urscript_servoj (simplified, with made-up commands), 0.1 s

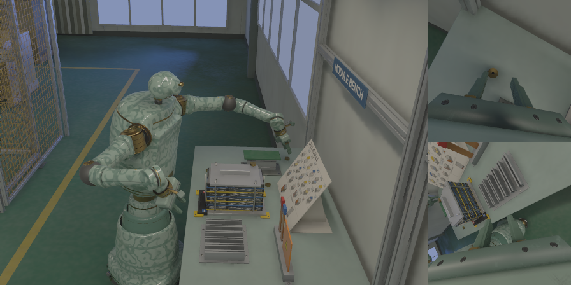R joints 111 96 -88 93 -91 105 -30, 421 -491 246, 26 52 -81, 1 -84 -54, 34. L joints 96 48 -98 56 -124 71 27, 674 491 77, 34 22 -91, 54 -84 0, 50. Torso joints 255. Base. Camera 961 -1739 1155, -28 86 -43, 95 32 2
right: servoj([1.9430, 1.6767, -1.5288, 1.6221, -1.5887, 1.8345, -0.5193])
right: rq_move(177)
left: servoj([1.6693, 0.8383, -1.7082, 0.9753, -2.1580, 1.2396, 0.4693])
left: rq_move(140)
set_torso([0.255])
set_base([0.000, 0.000, 0.0000])

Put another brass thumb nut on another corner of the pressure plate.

right: servoj([1.9428, 1.6759, -1.5289, 1.6206, -1.5888, 1.8355, -0.5202])
left: servoj([1.5934, 0.8038, -1.6859, 0.8830, -2.1382, 1.1581, 0.4756])
set_base([0.000, 0.000, -0.0004])
